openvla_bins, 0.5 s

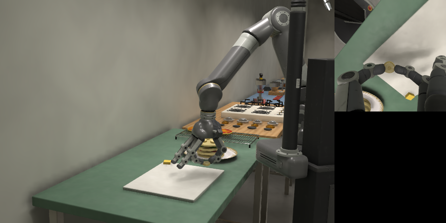R 149 199 1512, -3 99 17, -94 3 -34, 21, tips 0 -24 158, 30 119 162, 0 20 160, -30 119 161. Base. Camera 510, 1 -99 -17

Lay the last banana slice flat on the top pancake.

151 93 209 128 126 129 30 128 128 128 128 128 128 128 128 128 128 128 128 128 128 128
